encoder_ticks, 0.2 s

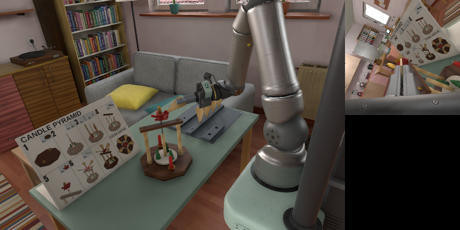R joints 19 16 -18 145 93 85 -102, 423 -2 243, 64 75 -14, 32 -43 -84, 2. Torso joints 479. Base. Camera -90 644 642, 57 -67 -48, -78 -62 -7
2263,2232,1846,3697,3106,3021,891,2,479,0,0,2048

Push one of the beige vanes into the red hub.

2261,2231,1846,3683,3085,3019,888,0,479,0,0,2048
